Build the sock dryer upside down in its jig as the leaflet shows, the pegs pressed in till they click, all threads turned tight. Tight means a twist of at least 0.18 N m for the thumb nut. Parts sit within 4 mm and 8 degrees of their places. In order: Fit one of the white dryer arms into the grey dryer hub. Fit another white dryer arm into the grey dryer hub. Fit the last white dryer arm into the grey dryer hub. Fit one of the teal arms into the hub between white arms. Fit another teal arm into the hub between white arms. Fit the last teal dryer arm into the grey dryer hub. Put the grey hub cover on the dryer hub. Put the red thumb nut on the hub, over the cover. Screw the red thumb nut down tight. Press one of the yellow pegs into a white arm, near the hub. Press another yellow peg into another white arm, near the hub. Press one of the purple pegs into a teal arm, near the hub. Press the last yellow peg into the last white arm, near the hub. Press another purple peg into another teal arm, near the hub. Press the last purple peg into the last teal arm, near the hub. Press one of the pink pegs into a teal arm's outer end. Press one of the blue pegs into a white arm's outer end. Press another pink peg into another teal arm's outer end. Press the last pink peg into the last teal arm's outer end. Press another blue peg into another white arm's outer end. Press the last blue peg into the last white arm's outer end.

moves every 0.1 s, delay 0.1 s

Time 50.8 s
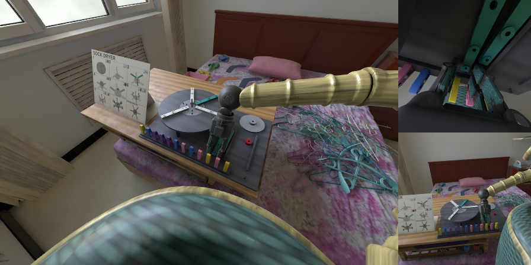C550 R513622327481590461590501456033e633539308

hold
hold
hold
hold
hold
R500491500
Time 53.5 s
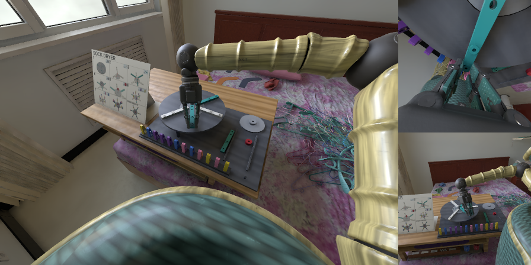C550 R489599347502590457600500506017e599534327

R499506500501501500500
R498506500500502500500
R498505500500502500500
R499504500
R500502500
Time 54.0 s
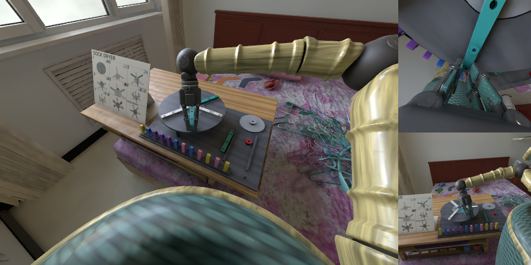C550 R489602347501590457600500503017e599535328

hold
hold
R500500500500500500510
R500500500500500500508
hold
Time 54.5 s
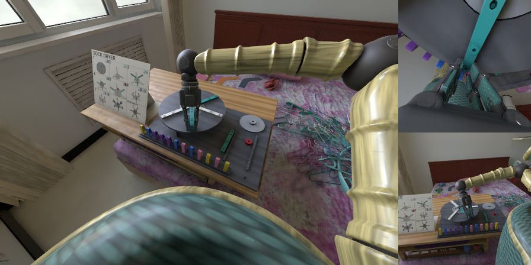C550 R489603347501590457600500503021e599535328

hold
R500495502
R500487506
R508482508502502499500
R521484507505506498500
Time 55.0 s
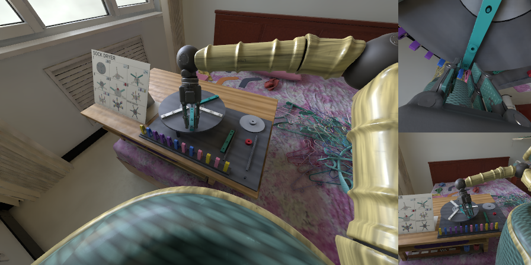C550 R490598349501591458600499502026e599532326

R537489503509510497507
R551496501513514495500e545480466
R558504498516517495500e551482459
R558511497517518496500e552484455
R553518496516518497500e546490458
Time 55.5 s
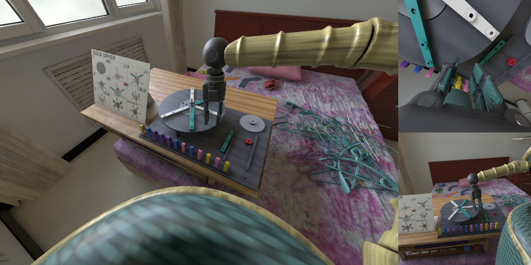C550 R517598350500598482596495474033e623522308

R545525497514516498500e538497465
R533529498511513499500e527503476
R518530498508509499500e515507489
R507526499504505499500
R502518500
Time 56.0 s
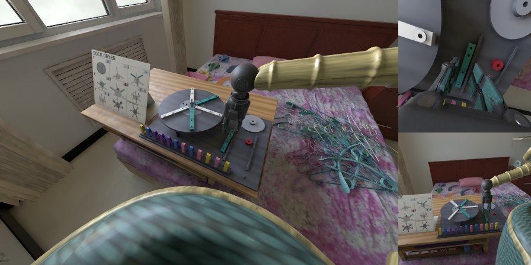C550 R532613349500600500588500453033e636524297

R500510500
hold
hold
hold
R500500500
R500501500
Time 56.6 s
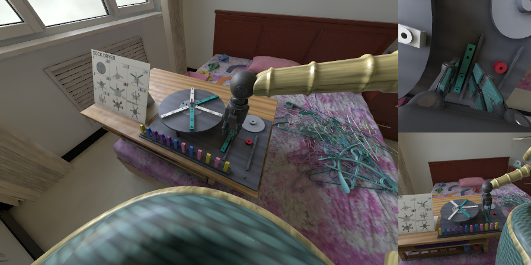C550 R532615349500600500588500453033e636525298

R500508500
R500516500
R500517500
R500513500
R500507500501501500500
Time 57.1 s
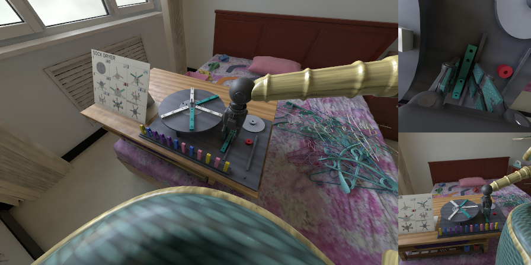C550 R533621349500600500588500453033e636527299

R499503500
R499501500500500500500
R500501500500500500467
R500501500500500500500
hold
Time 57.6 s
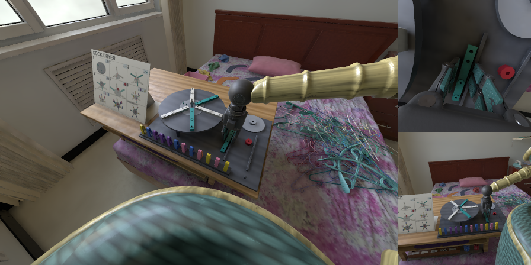C550 R533622349500600500588500453017e636527300

hold
hold
hold
R499492500
R499481500
R499466501500502500500e501486491
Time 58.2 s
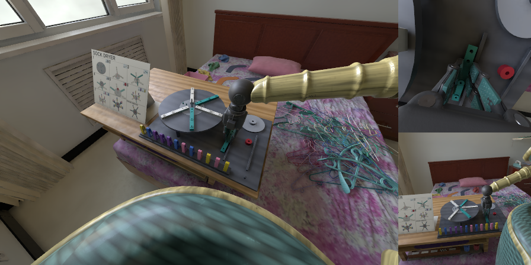C550 R532621349500600500588500453018e636527299

R497456502500505500500e498481490
R488454509500512500500e488475496
R477456518500520500500e475472505
R467462525499526500500e463472514
R460469529499529500500e456474519
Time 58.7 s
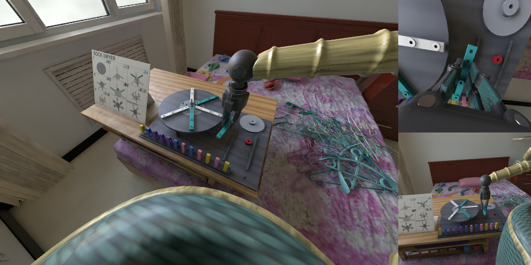C550 R527599353500600501578501437018e630516297

R457475532500532500500e451476521
R455481534501533500500e448478521
R454485535501534500500e445481520
R454489534501534500500e444485519
R453492535501534500500e443489519
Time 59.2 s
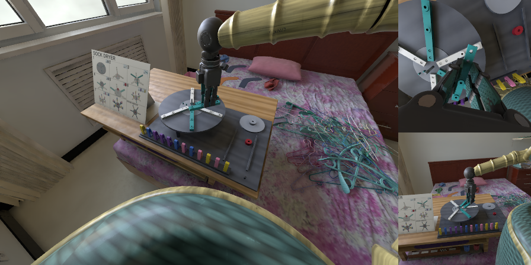C550 R504586370500600499529499404018e603503308

R453496535501533500500e442493518
R454500535501530500500e443498518
R457505533501526500500
R464512527501521500500
R472518521501516500500
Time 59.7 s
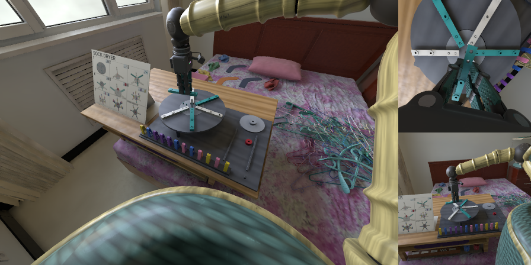C550 R478584388500600499470499404018e572501318

R485524512501510500500
R495527505
R500523501501501501500
R501515500
R501507499
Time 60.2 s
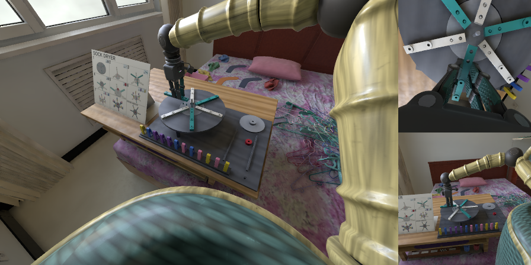C550 R470597394500600500455500411018e561506323

hold
hold
R500502500
R500504500
R500506500
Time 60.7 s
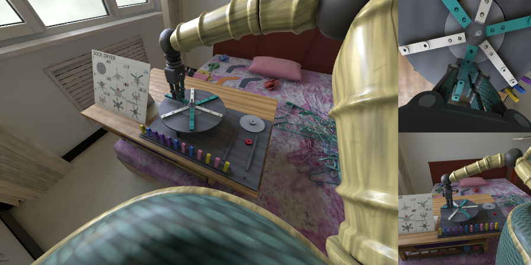C550 R470599394500600500455500411018e561506324

R500506500
R500506500500501500500e494498499
R500506500500502500500e491495497
R499505500
R500504500
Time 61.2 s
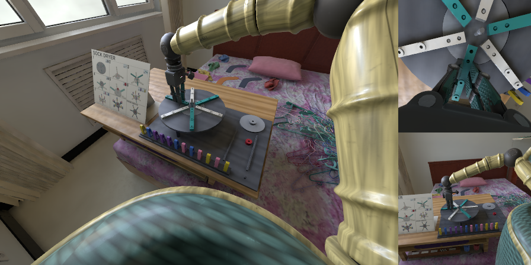C550 R470602395500600500453500412018e559506323

hold
hold
hold
R500501500
R500501500500500500510
R500501500500500499508
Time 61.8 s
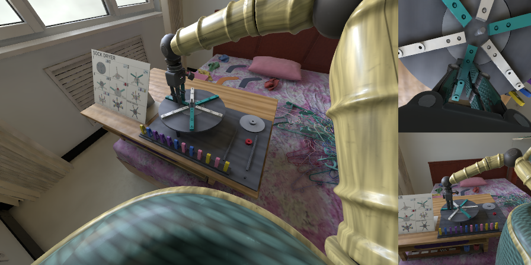C550 R470603395500600500453500412021e559506323

hold
R499500500500500500500
R500498500
R500488500
R501476500
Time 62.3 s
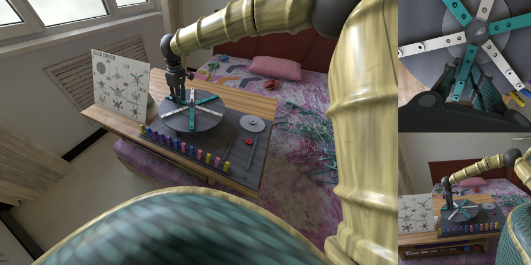C550 R470601394500600500453500412026e559505323

R504471499
R511473498
R528480494500499500500
R545488491500498500500
R556495488500497500500
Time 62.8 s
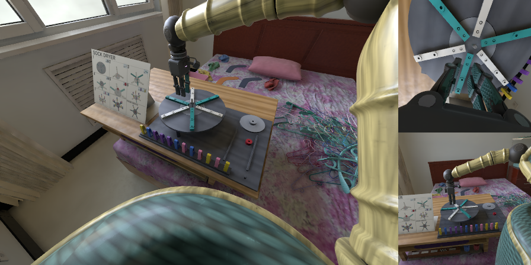C550 R482589392500600500454500411026e570498317

R559499488499497500526
R560503487499496500500
R561506487500496500500
R560509487500496500500
R560510488499496499500
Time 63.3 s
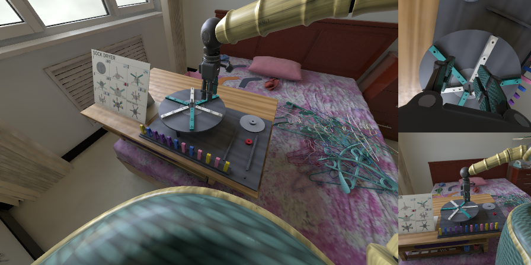C550 R515591386499600501461501408052e597496306

R559512488499496499500e546507480
R559514488500497500500e546510479
R559516487500497500500e543511478
R557518488499496499500
R553521489499496499500
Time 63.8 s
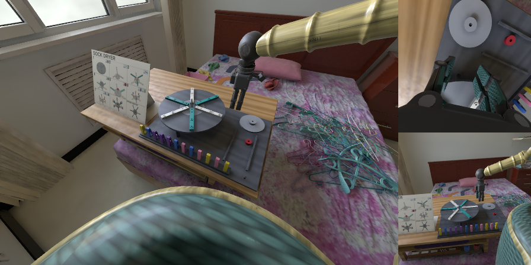C550 R548600379500600500468500405052e622502294

R550524490500497500500
R540525491500498500500
R528524493500499499500
R514520497500499499500
R505513500
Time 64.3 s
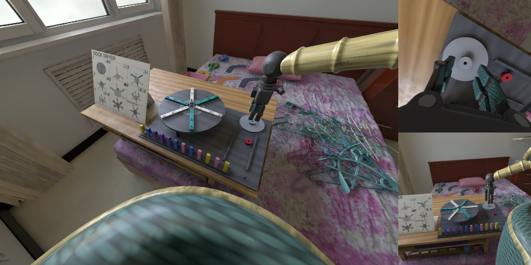C550 R567612375500600500471500404052e634508287

R502506500
hold
hold
hold
R499509499
R499518498e503510505
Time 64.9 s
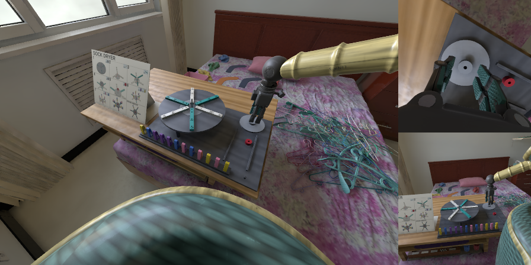C550 R567614375500600500471500404052e634509288

R500519499e503511506
R500515500
R499507500
R499502499
hold
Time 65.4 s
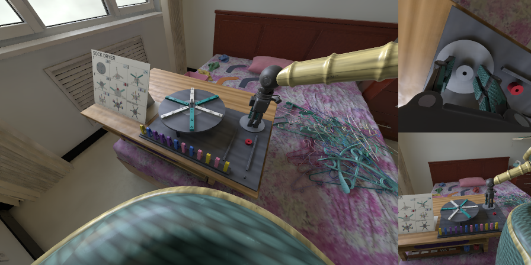C550 R567622375500600500471500404052e635513290

R500500500500500500460
R500500501500500500460
R499500500500500500460
R499499500500500500462
R500499500
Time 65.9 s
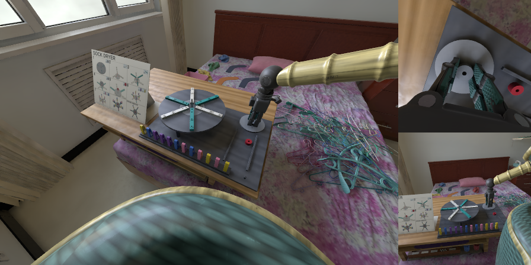C550 R567622375500600500471500404032e635513290

hold
hold
hold
R498490500
R495478500
R485466502
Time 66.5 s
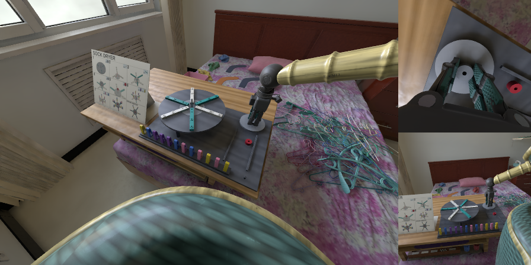C550 R566618375500600500471500404032e634510289

R472460504
R459461507
R451465508
R446471508
R444475508e465489520
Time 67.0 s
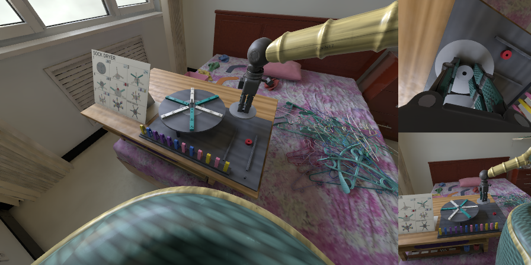C550 R547599377500600500471500404032e624502292

R443479508
R442482508
R441484508
R441486508
R442490509
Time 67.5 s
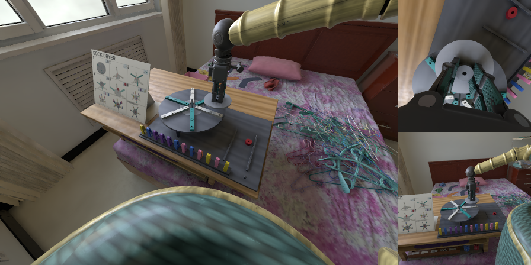C550 R515589382500600500471500404032e602496303

R444493508
R453497507e465504517
R463501505
R477505503
R488507502
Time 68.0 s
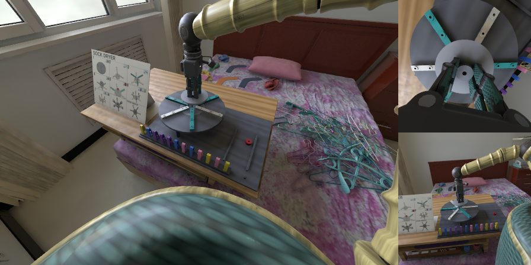C550 R489587385500600500472500404032e579496313

R495504501
R499501500
hold
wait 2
R500502500
R500504499500500499500
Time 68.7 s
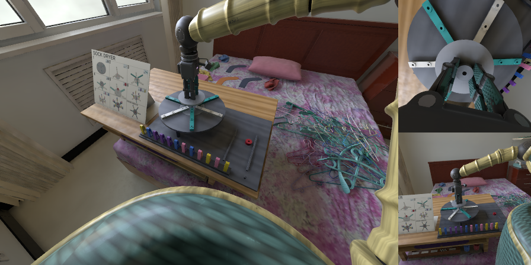C550 R487589386500600500471500404032e578497314

R500505499
R500505500
R500505500
R500505500
R500505499
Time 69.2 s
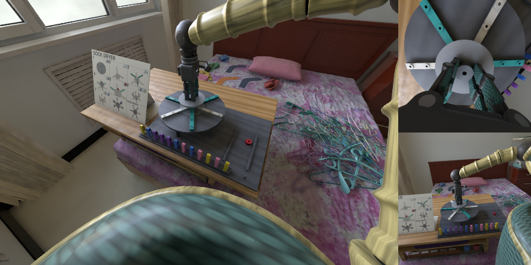C550 R487592386501600500471500404032e577498315

R500505499
R500505500
R499505500
R499505500
R500505500
